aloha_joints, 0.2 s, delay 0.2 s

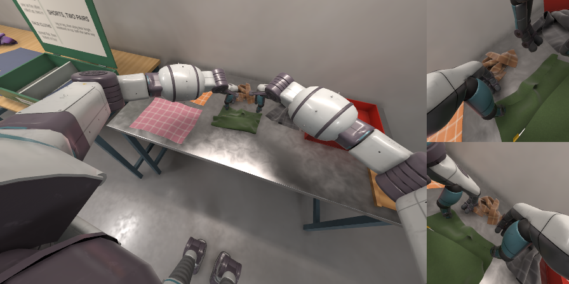R joints 81 23 -78 86 35 -61 51, 815 56 81, 5 2 -100, 95 30 5, 40, tips 21 28 153, 29 88 154, 6 88 154. L joints 79 44 -81 86 42 -50 49, 823 220 22, 0 -1 -100, -99 11 0, 43, tips 21 -26 153, 30 -89 154, 6 -90 154. Torso joints 513. Base. Head 24 57. Camera 156 28 670, 49 22 -84, 41 -91 0
[1.387, 0.769, -1.410, 1.502, 0.738, -0.865, 0.863, 0.36, 0.021, -0.026, 0.153, 0.030, -0.089, 0.154, 0.006, -0.090, 0.154, 1.417, 0.407, -1.363, 1.496, 0.617, -1.057, 0.890, 0.33, 0.021, 0.028, 0.153, 0.029, 0.088, 0.154, 0.006, 0.088, 0.154, 0.513, 0.000, 0.000, 0.000, 0.421, 1.001]

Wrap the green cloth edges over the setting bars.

[1.377, 0.767, -1.409, 1.496, 0.728, -0.858, 0.866, 0.25, 0.022, -0.039, 0.151, 0.030, -0.083, 0.154, 0.006, -0.087, 0.154, 1.418, 0.409, -1.360, 1.499, 0.637, -1.065, 0.880, 0.34, 0.022, 0.028, 0.153, 0.029, 0.088, 0.154, 0.006, 0.088, 0.154, 0.513, 0.000, 0.000, 0.000, 0.420, 1.001]
